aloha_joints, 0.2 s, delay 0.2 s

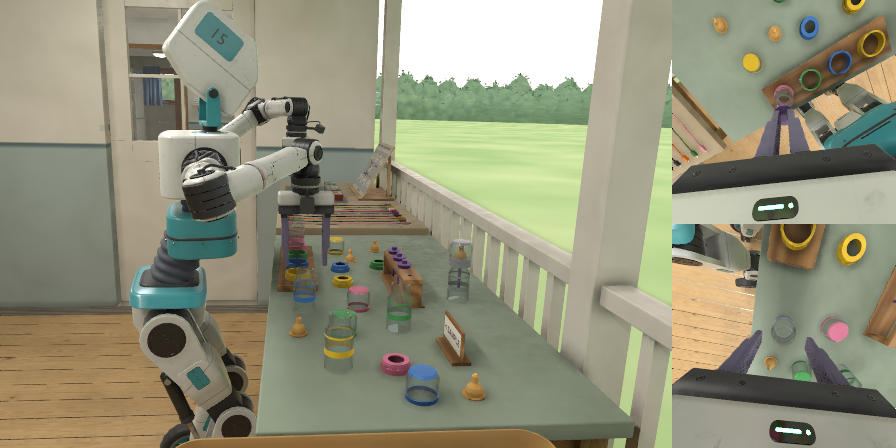R joints 113 94 -97 137 -79 102 -39, 274 -362 132, 0 0 -100, 99 -11 0, 80. L joints 125 40 -97 117 121 -92 44, 345 139 231, 0 0 -100, -53 -85 0, 14. Torso joints 328. Base. Camera 24 -1574 493, 25 94 -21, 97 -25 2
[2.182, 0.694, -1.695, 2.044, 2.108, -1.608, 0.772, 0.11, 1.975, 1.639, -1.697, 2.387, -1.386, 1.778, -0.687, 0.63, 0.328, 0.000, 0.000, 0.000]

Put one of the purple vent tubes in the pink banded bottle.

[2.142, 0.702, -1.717, 2.084, 2.058, -1.567, 0.789, 0.00, 1.925, 1.655, -1.731, 2.403, -1.446, 1.720, -0.696, 0.63, 0.328, 0.000, 0.000, 0.000]
